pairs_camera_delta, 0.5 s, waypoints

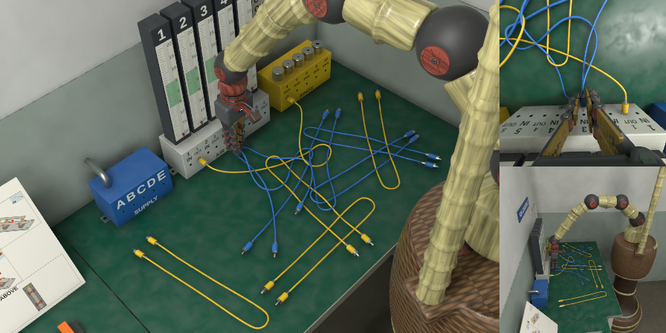R -36 -59 1578, 2 64 77, -72 55 -43, 12. Base. Camera 1186, -6 -67 -74

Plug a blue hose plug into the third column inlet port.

position x=-1 y=+2 z=+3 rotation rx=+0.2 ry=-0.4 rz=-0.1 grip=-12 | base forward=+0 left=+0 turn_left=+0.0
